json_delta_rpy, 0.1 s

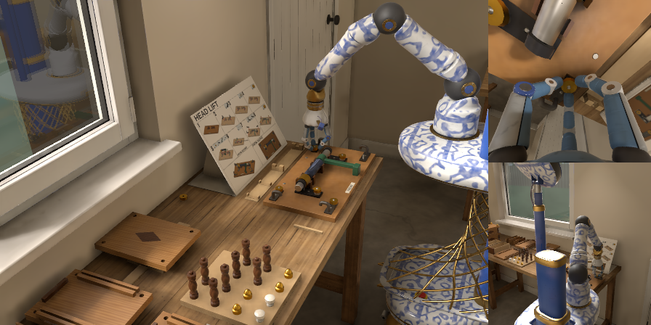R 519 122 42, 0 0 -100, 100 8 0, 24, tips 0 -21 146, 18 8 146, -17 8 146. Base. Camera -78 1719 893, 43 -77 -47, -88 -47 -5

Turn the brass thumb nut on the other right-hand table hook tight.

{"arm": {"rotation": {"roll": -0.1, "pitch": -0.3, "yaw": 12.7}}}
